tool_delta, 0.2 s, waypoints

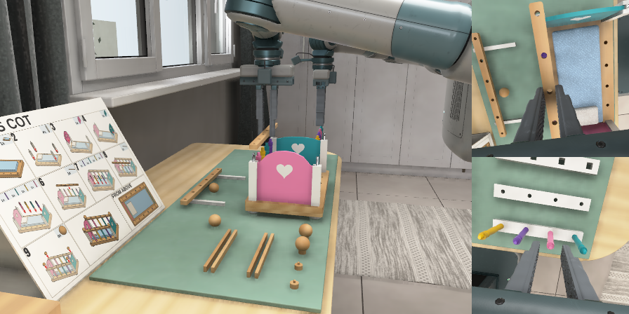R 274 228 1379, 0 100 0, 25 0 97, 35. L 78 204 1075, 0 100 0, 97 0 -25, 17. Base. Camera 374, 0 24 97, 100 0 0

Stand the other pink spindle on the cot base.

R500500500 L498500506500500501483 B500500500
